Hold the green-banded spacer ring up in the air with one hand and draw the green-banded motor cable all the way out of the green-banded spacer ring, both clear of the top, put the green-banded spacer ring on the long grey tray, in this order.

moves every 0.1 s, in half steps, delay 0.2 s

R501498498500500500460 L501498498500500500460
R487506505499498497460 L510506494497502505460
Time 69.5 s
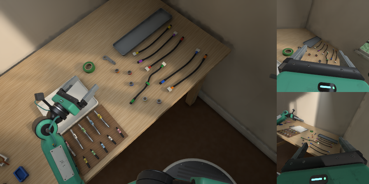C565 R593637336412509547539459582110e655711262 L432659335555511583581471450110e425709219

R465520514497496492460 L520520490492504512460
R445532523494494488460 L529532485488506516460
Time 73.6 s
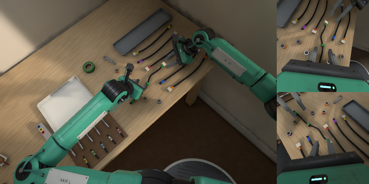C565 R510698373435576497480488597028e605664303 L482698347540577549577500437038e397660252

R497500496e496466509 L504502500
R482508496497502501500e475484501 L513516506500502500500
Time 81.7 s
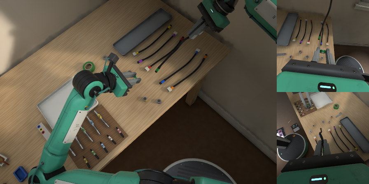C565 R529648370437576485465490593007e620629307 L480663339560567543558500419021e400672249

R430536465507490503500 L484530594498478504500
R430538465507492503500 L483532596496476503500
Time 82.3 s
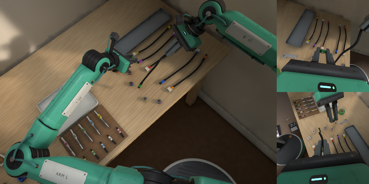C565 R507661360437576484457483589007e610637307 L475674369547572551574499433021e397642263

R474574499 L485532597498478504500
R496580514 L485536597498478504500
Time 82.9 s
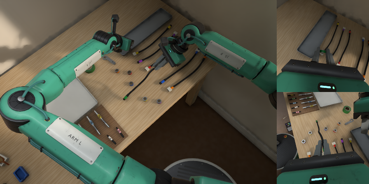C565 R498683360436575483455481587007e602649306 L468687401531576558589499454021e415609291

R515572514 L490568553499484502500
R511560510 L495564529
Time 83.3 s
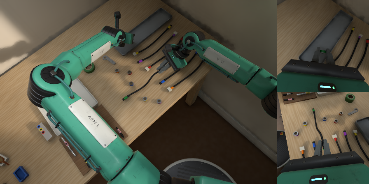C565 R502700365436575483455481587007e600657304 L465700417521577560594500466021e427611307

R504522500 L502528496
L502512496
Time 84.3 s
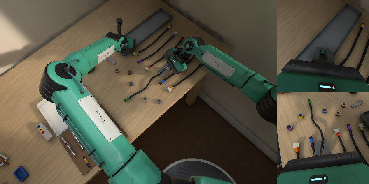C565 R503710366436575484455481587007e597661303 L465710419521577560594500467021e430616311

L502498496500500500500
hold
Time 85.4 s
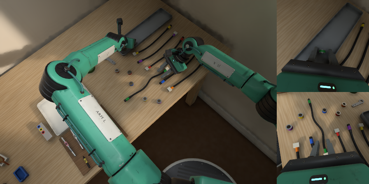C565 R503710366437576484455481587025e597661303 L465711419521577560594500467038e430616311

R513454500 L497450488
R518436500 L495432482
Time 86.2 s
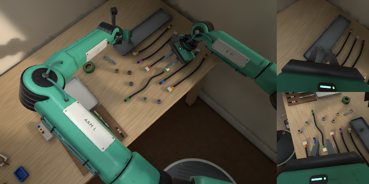C565 R509688368436575484455481588025e605652306 L463688413521577560595500467038e424605302

hold
hold
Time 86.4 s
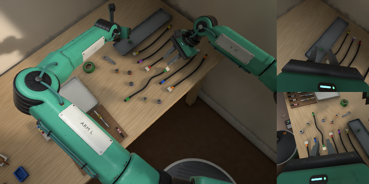C565 R510682368436575484455481587025e606648306 L462683412521577560595500467038e423603299

hold
hold
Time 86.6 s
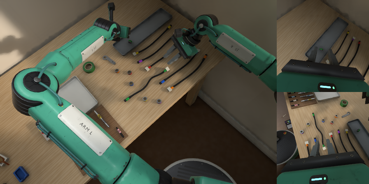C565 R510682368436575483455481588025e607648306 L462683412521577560595500467038e422603298

hold
hold
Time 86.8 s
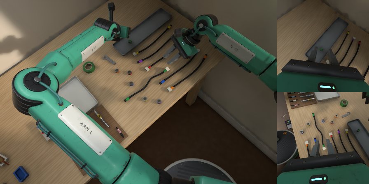C565 R510682368436575483455481587025e606648306 L462683412521577560595500467038e422603298

hold
hold
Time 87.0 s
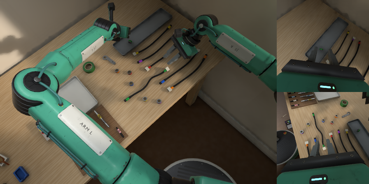C565 R510682368436575483455481587025e607648306 L462683412521577560595500467038e422603298

hold
hold
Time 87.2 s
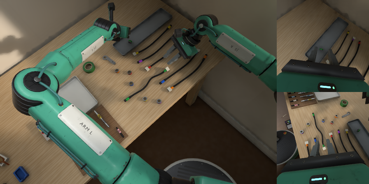C565 R510682368436575483455481587025e607648306 L462683412521577560595500467038e422603298

hold
hold
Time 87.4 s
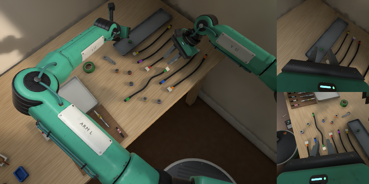C565 R510682368436575483455481587025e607648306 L462683412521577560595500467038e422603298

done
